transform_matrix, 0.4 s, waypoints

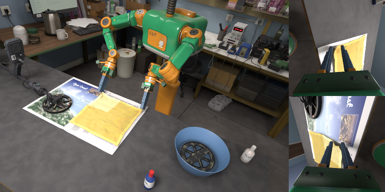R 392 -157 39, 61 23 -76, -72 -23 -65, 26. L 299 108 35, 57 29 -76, 73 23 64, 27. Camera 898 605 721, -61 -50 -61, -70 71 11
right matrix: 0.322 -0.725 0.609 0.392 -0.946 -0.230 0.227 -0.157 -0.024 -0.649 -0.760 0.039; gripper: 0.026
left matrix: -0.365 0.733 0.575 0.299 0.928 0.233 0.292 0.108 0.080 0.640 -0.765 0.035; gripper: 0.027

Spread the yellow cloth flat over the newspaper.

right matrix: 0.333 -0.819 0.467 0.400 -0.941 -0.257 0.220 -0.185 -0.060 -0.513 -0.856 0.062
left matrix: -0.339 0.814 0.472 0.289 0.940 0.273 0.205 0.137 0.038 0.513 -0.858 0.059
